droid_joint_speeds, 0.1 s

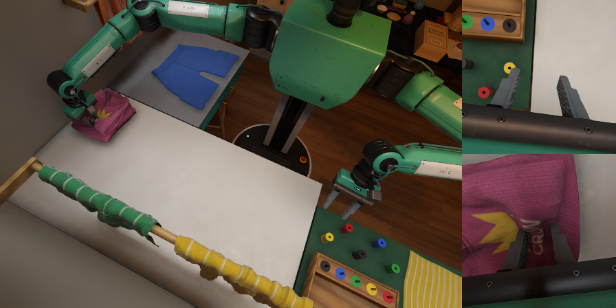R joints 93 72 -115 59 -78 75 -105, 541 -735 839, -5 1 -100, 100 1 -5, 30. L joints 100 58 -99 131 67 -76 71, 526 223 990, 47 -4 -88, -10 -99 -1, 50. Torso joints 597. Base. Camera 871 -35 1664, -48 -14 -87, -42 90 9

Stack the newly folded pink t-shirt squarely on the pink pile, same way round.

[-0.03, -0.06, 0.01, -0.07, 0.03, 0.00, -0.02, 0.63, 0.00, 0.00, 0.00, 0.00, 0.00, 0.00, 0.00, 0.54, 0.000, 0.000, 0.000, 0.00]
